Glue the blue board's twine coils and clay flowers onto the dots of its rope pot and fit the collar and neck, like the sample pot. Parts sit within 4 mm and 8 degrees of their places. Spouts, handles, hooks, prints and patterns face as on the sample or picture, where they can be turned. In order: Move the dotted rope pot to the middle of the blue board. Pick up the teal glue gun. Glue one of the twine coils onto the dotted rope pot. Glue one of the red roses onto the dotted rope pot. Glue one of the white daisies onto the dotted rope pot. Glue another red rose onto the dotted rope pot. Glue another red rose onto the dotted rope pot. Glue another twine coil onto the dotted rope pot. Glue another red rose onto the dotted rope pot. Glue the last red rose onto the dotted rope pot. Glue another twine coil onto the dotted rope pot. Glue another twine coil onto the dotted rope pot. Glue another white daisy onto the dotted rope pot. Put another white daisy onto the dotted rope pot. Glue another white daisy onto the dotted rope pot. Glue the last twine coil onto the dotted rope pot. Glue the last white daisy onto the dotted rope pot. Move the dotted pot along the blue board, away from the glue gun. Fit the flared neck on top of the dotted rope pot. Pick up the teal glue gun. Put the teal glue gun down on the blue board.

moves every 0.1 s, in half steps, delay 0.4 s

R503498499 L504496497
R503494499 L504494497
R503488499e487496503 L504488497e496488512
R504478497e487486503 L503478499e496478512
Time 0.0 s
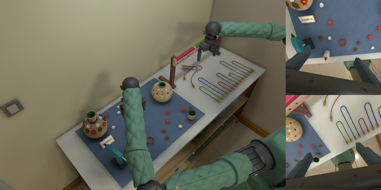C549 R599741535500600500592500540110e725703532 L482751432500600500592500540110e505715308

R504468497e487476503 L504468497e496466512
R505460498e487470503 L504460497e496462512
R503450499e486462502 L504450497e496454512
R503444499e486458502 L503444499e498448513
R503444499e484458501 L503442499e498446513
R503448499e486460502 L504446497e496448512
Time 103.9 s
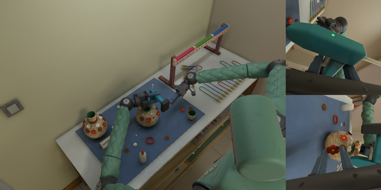C549 R539794484434550445472415456030e689720479 L521769478596500527496401514045e450785338

R487494503500500500509
R470492510501500498509
R447488520501500498509
R431486526500500500509 L499494497
R419490522500500500509 L497484496
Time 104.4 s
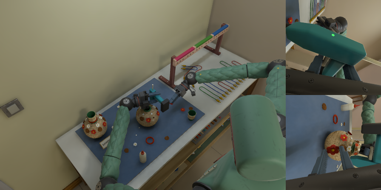C549 R539794484433550445472415456030e689720479 L521769478596500527496401514049e450785338

R421498514500500500509e419522529 L491472496
R435504501502500501509 L474462494
R452506494502502501509 L455456491
R478506491500502500509 L435460487
R492500494500500500509 L425468485e475476496
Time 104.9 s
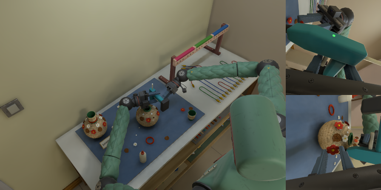C549 R523793489434551444471415456030e676724484 L521768478596500527496401514049e449785338

R501496498500500500509 L420478486e475476496
R501496498500500500509 L426482487
R501498498500500500509 L445488490
R499498497502500501509 L459490493
R501496498502500501509 L480492495
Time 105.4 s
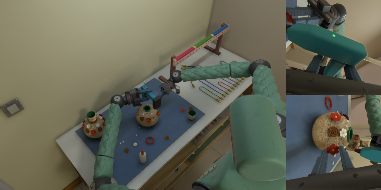C549 R515794489434550445472415456030e668726487 L506760476596500527496401514049e443780336

R502496496500500500509 L496494496
R502496496500500500509
R500496496501500498509
R499496497501500498509 L499496497
R499496497500500500509
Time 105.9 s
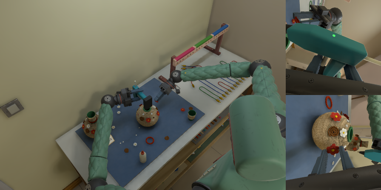C549 R514795489433550445472415456030e668727487 L495758475596500527496401514049e439777334

R499498497500500500509
R499496497500500500509
R499496497500500500509
R501496498500500500509
R502496496500500500509
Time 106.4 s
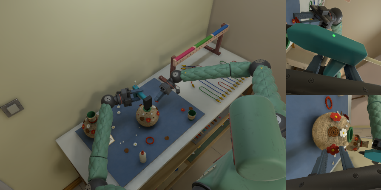C549 R515794489434551445472415456030e668726487 L495758474596500527496401514049e439777334

R502496496500500500509
R500496496500500500509
R498496495500500500509 L498496495
R498496495500500500509
R500496496502500501509
R499496497502500501509
R501496498500500500509
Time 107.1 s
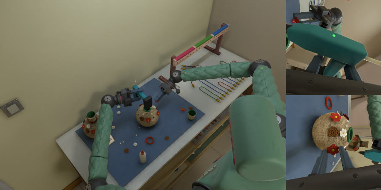C549 R515794489434550445472415456030e668726487 L495758475596500527496401514049e439777334

R491500496500500500509
R473508491500502500509
R466512487501502498509
R474512485501500498509
R486506484500500500509
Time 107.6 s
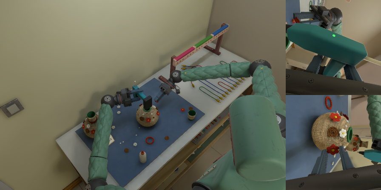C549 R514794489434550445472415456030e668727487 L495758474596500527496401514049e439777334

R493506483500500500509
R496502487502500501509
R497500492502500501509
R498498495500500500510
R498498495500500500506
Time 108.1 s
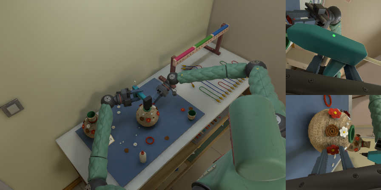C549 R509797487434551445471415456030e663729488 L495758474596500527496401514049e439777334

hold
hold
hold
R501494498
hold
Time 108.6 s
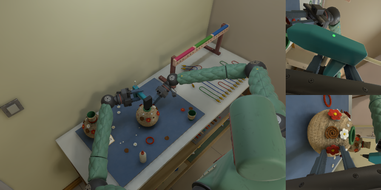C549 R508798485433551445471415456040e662729488 L495758474596500527496401514049e439777334

R499494497
hold
hold
hold
hold
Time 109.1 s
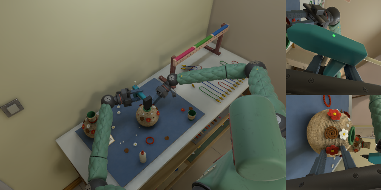C549 R508798485433551445471415456036e662729488 L495758474596500527496401514049e439777334

hold
hold
R501498498
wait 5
R503496499
R504494504
R509490509
R510486512
R515484514501500498500
R517486515504500496500
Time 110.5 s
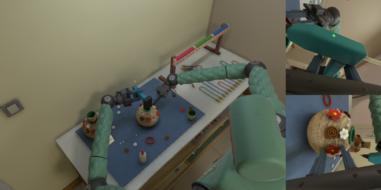C549 R508798485433551445471415456036e662729488 L495758474596500527496401514049e439777334

R529488517510498489500
R544490515515498483500e505460507
R560492514521498477500e515448505
R572500509525498472500e520456501
R579508504527496469508e523460498
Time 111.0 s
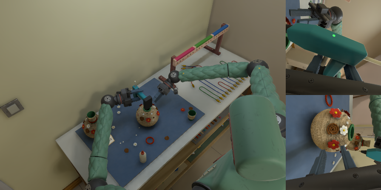C549 R512796490434553446470416454036e665727487 L495758474596500527496401514049e439777334

R580514500527496469500
R579516499527496469500
R581518496527496469500
R581520496527498469500 L500494491
R579522495526498471500 L502490479
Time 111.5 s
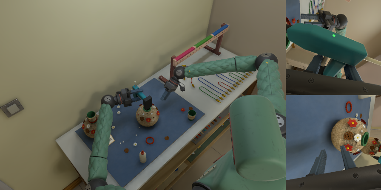C549 R529796493450576458454435439036e673715487 L495758474596500527496401514049e439777334

R577526494527496469500 L503486463
R572530494527496469500 L505484446
R564538492526496471500 L505490437e486506457
R555542494525498472500 L506500434e488510452
R540542496521498477500 L505512446e495512462
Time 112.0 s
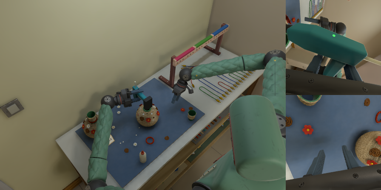C549 R549802493473594477442465426044e681708484 L495757472596500527496401514049e439778332

R524534496515498483500 L503524468
R513524497510498489500 L502520487
L500510496
R501500498501500498500
hold
